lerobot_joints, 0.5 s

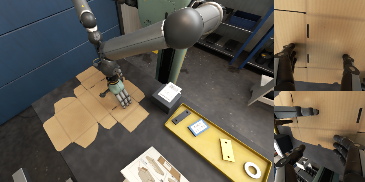R joints 107 46 -115 126 -44 9 -100, 430 -60 61, -1 50 -87, 0 -87 -50, 78, tips 0 -49 145, 23 47 147, 0 47 147, -23 47 147. L joints 110 12 -122 97 -60 16 -97, 523 51 17, 1 1 -100, -1 -100 -1, 126, tips 0 76 145, 23 -74 146, 0 -74 146, -23 -74 146. Torso joints 712. Base. Camera 708 421 632, -38 -42 -82, -69 72 -5
{"right_j1.pos": 107.2, "right_j2.pos": 46.0, "right_j3.pos": -115.0, "right_j4.pos": 125.5, "right_j5.pos": -43.8, "right_j6.pos": 8.7, "right_j7.pos": -99.8, "right_grip.pos": 62, "right_thumb_x.pos": 0.0, "right_thumb_y.pos": -49.0, "right_thumb_z.pos": 144.8, "right_index_x.pos": 23.0, "right_index_y.pos": 47.2, "right_index_z.pos": 146.7, "right_middle_x.pos": 0.0, "right_middle_y.pos": 46.9, "right_middle_z.pos": 146.7, "right_ring_x.pos": -23.0, "right_ring_y.pos": 46.9, "right_ring_z.pos": 146.8, "left_j1.pos": 110.2, "left_j2.pos": 12.0, "left_j3.pos": -122.3, "left_j4.pos": 96.9, "left_j5.pos": -60.3, "left_j6.pos": 15.7, "left_j7.pos": -96.8, "left_grip.pos": 100, "left_thumb_x.pos": 0.0, "left_thumb_y.pos": 76.4, "left_thumb_z.pos": 144.7, "left_index_x.pos": 23.0, "left_index_y.pos": -73.9, "left_index_z.pos": 146.5, "left_middle_x.pos": 0.0, "left_middle_y.pos": -74.3, "left_middle_z.pos": 146.4, "left_ring_x.pos": -23.0, "left_ring_y.pos": -74.4, "left_ring_z.pos": 146.1, "t1.pos": 712.2, "forward.pos": 0.0, "left.pos": 0.0, "turn_left.pos": 0.0}

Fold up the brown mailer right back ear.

{"right_j1.pos": 106.9, "right_j2.pos": 45.6, "right_j3.pos": -115.5, "right_j4.pos": 125.1, "right_j5.pos": -43.4, "right_j6.pos": 8.5, "right_j7.pos": -100.0, "right_grip.pos": 62, "right_thumb_x.pos": 0.0, "right_thumb_y.pos": -49.6, "right_thumb_z.pos": 145.2, "right_index_x.pos": 23.0, "right_index_y.pos": 47.6, "right_index_z.pos": 146.7, "right_middle_x.pos": 0.0, "right_middle_y.pos": 46.6, "right_middle_z.pos": 146.7, "right_ring_x.pos": -23.0, "right_ring_y.pos": 46.4, "right_ring_z.pos": 146.7, "left_j1.pos": 109.2, "left_j2.pos": 11.8, "left_j3.pos": -122.6, "left_j4.pos": 96.5, "left_j5.pos": -59.8, "left_j6.pos": 15.2, "left_j7.pos": -96.6, "left_grip.pos": 94, "left_thumb_x.pos": 0.0, "left_thumb_y.pos": 72.7, "left_thumb_z.pos": 146.2, "left_index_x.pos": 23.0, "left_index_y.pos": -70.2, "left_index_z.pos": 147.8, "left_middle_x.pos": 0.0, "left_middle_y.pos": -68.5, "left_middle_z.pos": 148.4, "left_ring_x.pos": -23.0, "left_ring_y.pos": -68.1, "left_ring_z.pos": 148.7, "t1.pos": 712.1, "forward.pos": 0.0, "left.pos": 0.0, "turn_left.pos": 0.0}
